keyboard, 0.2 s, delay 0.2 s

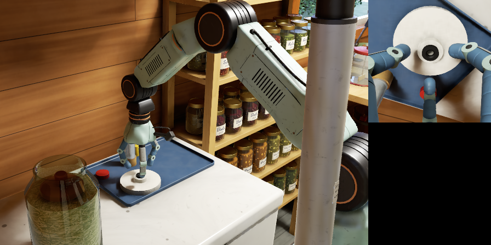R -111 647 1087, -1 100 0, -72 0 -70, 56, tips 0 -36 146, 31 18 147, -31 18 146. Base. Camera 1562, 1 42 91, 100 -3 0

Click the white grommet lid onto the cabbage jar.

> f17 s1 x1
